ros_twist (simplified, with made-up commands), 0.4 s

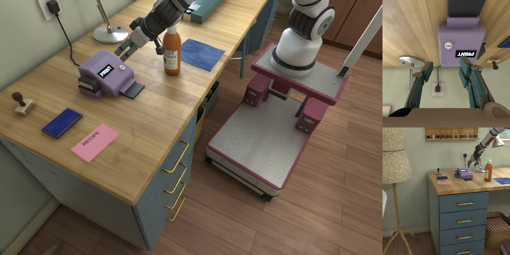R 706 -477 353, 13 -67 -73, 98 18 0, 59. Camera 1197 125 856, -53 -33 -78, -59 81 5

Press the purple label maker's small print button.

twist: {linear: {x: -0.003, y: 0.019, z: 0.012}, angular: {x: 0.00, y: 0.00, z: 0.00}}
gripper: {position: 0.080}
